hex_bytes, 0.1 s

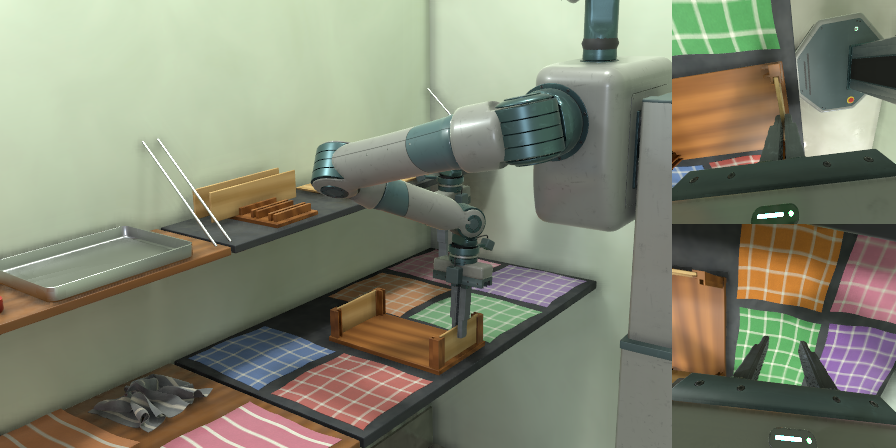R 280 659 2047, 0 100 0, 64 0 77, 55. L 255 746 1708, -6 99 -8, 76 0 -65, 5. Base. Camera 816, -1 27 96, 100 4 0

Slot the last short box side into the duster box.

8008008008008008009178017FE818800800800FFB800800800
